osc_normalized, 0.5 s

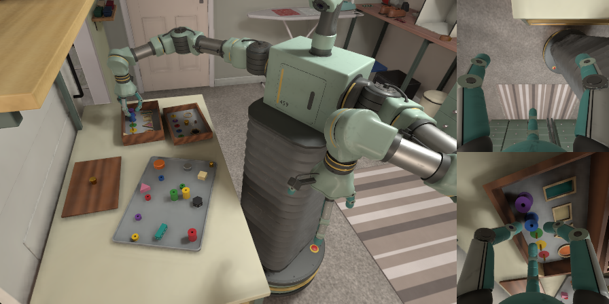R 379 -681 72, 0 0 -100, -26 96 0, 41, tips 0 -29 147, 25 14 146, -25 14 146. L 363 268 240, 0 0 -100, 0 -100 0, 142, tips 0 82 147, 71 -41 147, -71 -41 147. Base. Camera 802 389 764, -53 -53 -66, -72 69 3

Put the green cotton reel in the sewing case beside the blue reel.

[0.161, 0.692, 0.050, -0.002, -0.001, 0.145, 0.41, 0.000, 0.000, 0.000, 0.000, 0.000, 0.000, 0.000, 0.000, 0.000, 0.000, 0.000, 0.000, 0.000, 0.000, 0.000, -1.00, 0.000, 0.000, 0.000, 0.000, 0.000, 0.000, 0.000, 0.000, 0.000, 0.000, 0.000, 0.000]
